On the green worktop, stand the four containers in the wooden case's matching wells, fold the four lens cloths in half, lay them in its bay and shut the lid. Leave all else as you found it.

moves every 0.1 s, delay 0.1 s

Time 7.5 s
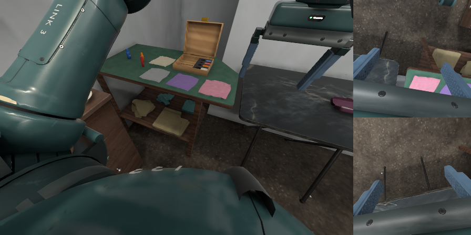C548 R627556264499600500410499544110e619502188 L553536310501600500410500543110e479495317 E526549

B541521500
B548524500
B553527501
B556529501
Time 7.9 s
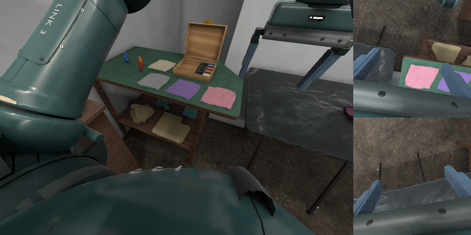C548 R627556264499600500410499544110e619502186 L553536310501600500410501543110e479495314 E526549

B555529501
B553527500
B548524500
B540520501
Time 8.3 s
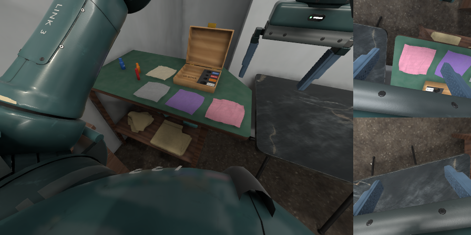C549 R627556264499600500410500544110e619502186 L553536310501600500410501543110e479495314 E526549

B529515501
B517509500
hold
hold
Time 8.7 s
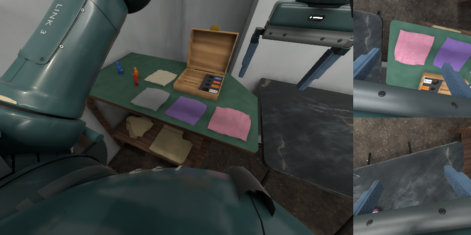C549 R627556264499600500410500544110e619502188 L553536310501600500410501543110e479495317 E526549

B500500500
L497500500500497500500
L493501502500493500500
L489500502500488500500
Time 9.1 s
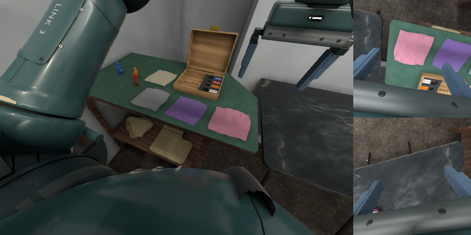C549 R627556264499600500410500544110e619502189 L552537310501600500408501540110e478495317 E526549

L486499502500485500500
L485500503500484500500
L484500503500483500500
L484500502500483500500
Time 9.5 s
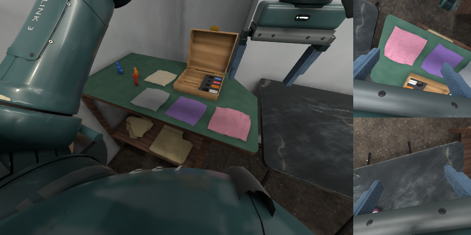C549 R627556264499600500410500544110e619502189 L546537311501600500402501519110e473494319 E526549

L484500503500483500500
L485500503500484501500
L485499502500484501500
L485500502500484500500e484493499
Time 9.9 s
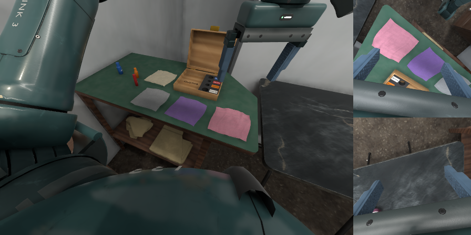C549 R627556264499600500410499544110e619502189 L539536312501600500400501494110e466492320 E526549

L484500503500483500500e483493498
L484500503500483500500
L485500503500483500500
L485499502500484500500
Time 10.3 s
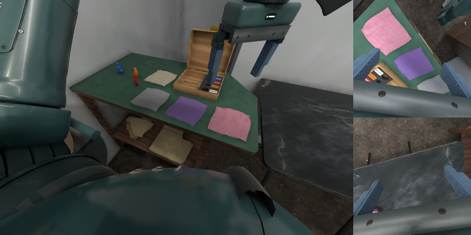C549 R627556264499600500410499544110e619502189 L533536313501600501405501469110e459490319 E526549

L484500502500484501500
L484500503500483500500
L485500503500483500500
L485500503500484500500
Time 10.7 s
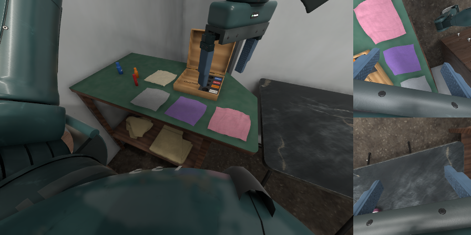C548 R627556264499600500410499544110e619502189 L526536314501600501416501446110e452488319 E526549

L485500502500484500500e485495496
L485500502500484500500e485495495
L484500503500483501500e485496495
L484500503500483501500
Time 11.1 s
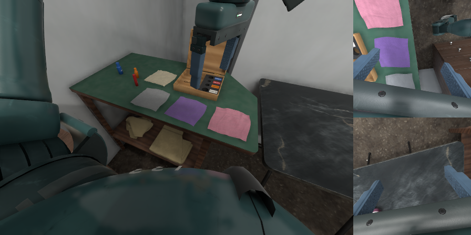C548 R627556264499600500410500544110e619502189 L519536315501600501431501427110e445487318 E526549

L485499502500483500500
L484499502500483500500
L485500503500484500500
L487500502500486500500
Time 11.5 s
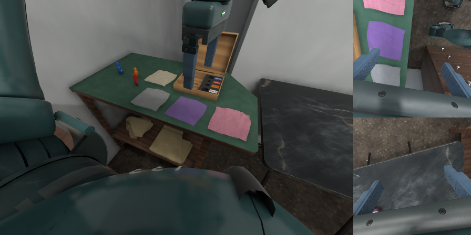C548 R627556264499600500410499544110e619502189 L512536317500600501452501412110e438486316 E526549

L489500502500489500500
L492500501500492500500
L496500501500495500500
L498500500
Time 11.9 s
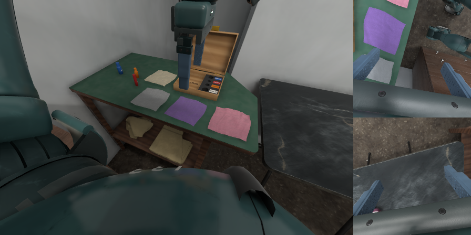C548 R627556264499600500410500544110e619502189 L508536317501600500466501406110e433486315 E526549

hold
L500500500
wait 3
B501501496
B503504484
